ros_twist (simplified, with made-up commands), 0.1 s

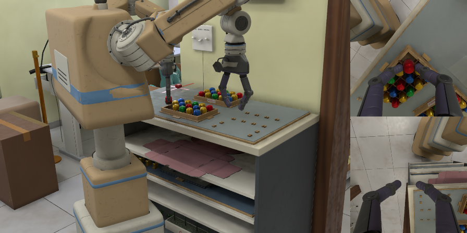R 316 -260 183, 0 0 -100, -26 96 0, 30, tips 0 -24 146, 0 23 146. L 336 253 79, 0 0 -100, 42 91 0, 23, tips 0 20 146, 0 -19 146. Base. Camera -338 -1240 550, 40 86 -32, 90 -44 -4

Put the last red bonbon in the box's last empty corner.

right_twist: {linear: {x: 0.000, y: 0.000, z: 0.000}, angular: {x: 0.00, y: 0.00, z: 0.00}}
right_gripper: {position: 0.030}
right_thumb: {thumb_x: 0.000, thumb_y: 0.000, thumb_z: 0.000}
right_index: {index_x: 0.000, index_y: 0.000, index_z: 0.000}
left_twist: {linear: {x: -0.001, y: -0.001, z: -0.070}, angular: {x: 0.00, y: 0.00, z: 0.00}}
left_gripper: {position: 0.008}
left_thumb: {thumb_x: 0.000, thumb_y: 0.000, thumb_z: 0.000}
left_index: {index_x: 0.000, index_y: 0.000, index_z: 0.000}
cmd_vel: {linear: {x: 0.000, y: 0.000}, angular: {z: 0.00}}
